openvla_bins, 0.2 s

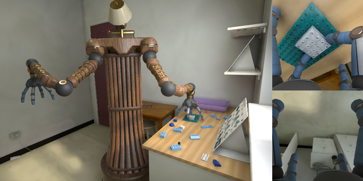R -790 71 1227, 4 98 20, 26 18 -95, 195, tips 0 -110 179, 109 0 179, 0 109 179, -109 0 179. L 504 247 1436, 4 98 21, -50 20 -85, 62, tips 0 39 171, 116 0 177, 0 -42 173, -116 0 177. Base. Camera 566, -4 -98 -20

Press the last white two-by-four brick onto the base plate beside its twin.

128 128 128 128 128 128 255 128 128 128 128 128 128 128 128 128 128 128 128 128 121 127 128 128 128 89 128 133 135 139 128 122 128 124 132 118 128 123 128 128 128
